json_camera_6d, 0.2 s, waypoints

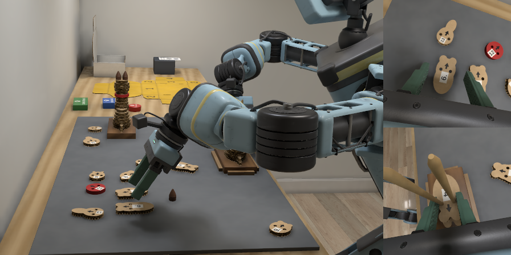R 123 30 1389, 5 93 -37, -99 0 -14, 32. L -121 129 1082, -57 81 14, -19 -30 93, 64. Base. Camera 515, 4 -95 -30
{"right": {"position": [0.123, 0.030, 1.389], "rotation": [0.127, -0.372, -0.920, -0.991, -0.001, -0.137], "gripper": 0.032}, "left": {"position": [-0.121, 0.129, 1.082], "rotation": [-0.799, -0.505, -0.327, -0.194, -0.299, 0.934], "gripper": 0.064}, "base": [0.000, 0.000, 0.000]}

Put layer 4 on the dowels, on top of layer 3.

{"right": {"position": [0.122, 0.027, 1.388], "rotation": [0.127, -0.372, -0.920, -0.991, -0.001, -0.137], "gripper": 0.064}, "left": {"position": [-0.121, 0.129, 1.082], "rotation": [-0.799, -0.504, -0.327, -0.194, -0.299, 0.934], "gripper": 0.064}, "base": [0.000, 0.000, 0.000]}
